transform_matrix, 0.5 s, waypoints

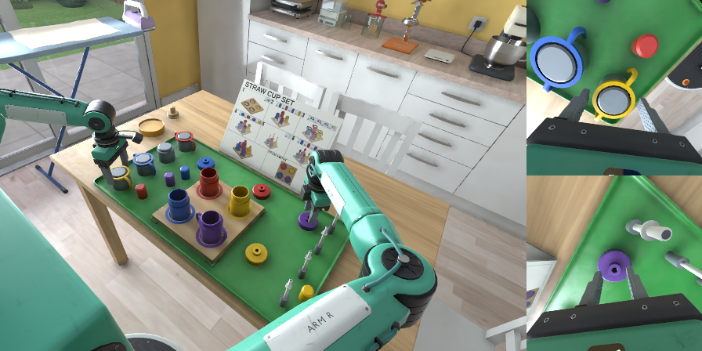R 719 -160 56, 0 -1 -100, -70 -72 0, 40. L 432 413 66, 0 -1 -100, -88 -47 1, 82. Base. Camera 131 -329 721, 63 39 -67, 60 -80 10
right matrix: 0.718 -0.696 0.004 0.719 -0.696 -0.718 -0.005 -0.160 0.006 0.001 -1.000 0.056; gripper: 0.040
left matrix: 0.474 -0.880 -0.004 0.432 -0.880 -0.474 -0.005 0.413 0.003 0.006 -1.000 0.066; gripper: 0.082
base: 0.000 0.000 0.000

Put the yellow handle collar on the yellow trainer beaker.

right matrix: 0.718 -0.696 0.004 0.719 -0.696 -0.718 -0.004 -0.160 0.005 0.000 -1.000 0.056
left gripper: 0.052
base: 0.000 0.001 0.000
